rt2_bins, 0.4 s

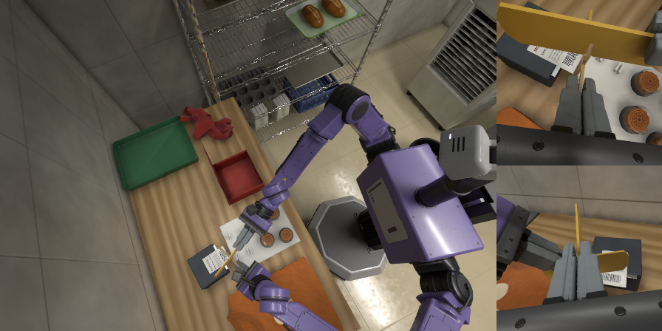R 629 7 226, 73 61 -31, 64 -76 1, 6. L 644 67 165, 43 -52 -74, -77 -64 0, 6. Base. Camera 554 105 1083, -1 -39 -92, -98 20 -7

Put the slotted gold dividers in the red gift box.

0 128 130 112 122 134 128 255 128 128 128 128 128 128 255 128 128 128
